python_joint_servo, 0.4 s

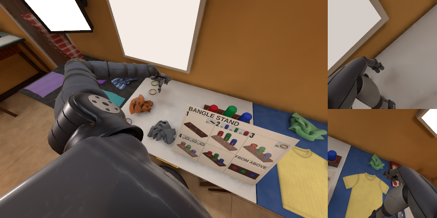R joints 64 64 -29 114 -111 99 -146, 503 -346 1182, 0 0 -100, 100 0 0, 96, tips 15 -12 123, 21 106 124, 4 106 125, -13 107 122, -28 104 102. L joints 35 77 -56 99 45 -45 54, 518 475 870, 1 0 -100, -96 -28 -1, 81, tips 15 2 125, 24 -94 126, 6 -95 126, -10 -40 66, -21 -39 59. Torso joints 732. Base. Head 45 55. Camera 101 51 1433, 41 40 -82, 71 -71 0
right.servo_j([1.123, 1.123, -0.509, 1.984, -1.931, 1.736, -2.544])
right.gripper.move(0.096)
right.move_thumb(0.015, -0.012, 0.123)
right.move_index(0.021, 0.106, 0.124)
right.move_middle(0.004, 0.106, 0.125)
right.move_ring(-0.013, 0.107, 0.122)
right.move_little(-0.028, 0.104, 0.102)
left.servo_j([0.609, 1.347, -0.979, 1.723, 0.779, -0.782, 0.941])
left.gripper.move(0.081)
left.move_thumb(0.015, 0.002, 0.125)
left.move_index(0.024, -0.094, 0.126)
left.move_middle(0.006, -0.095, 0.126)
left.move_ring(-0.010, -0.040, 0.066)
left.move_little(-0.021, -0.039, 0.059)
torso.move(0.732)
base.move(0.000, 0.000, 0.000)
head.move(0.783, 0.960)

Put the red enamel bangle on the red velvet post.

left.servo_j([0.529, 1.407, -0.986, 1.626, 0.782, -0.669, 1.016])
left.move_index(0.024, -0.095, 0.126)
left.move_little(-0.021, -0.039, 0.060)
head.move(0.781, 0.960)
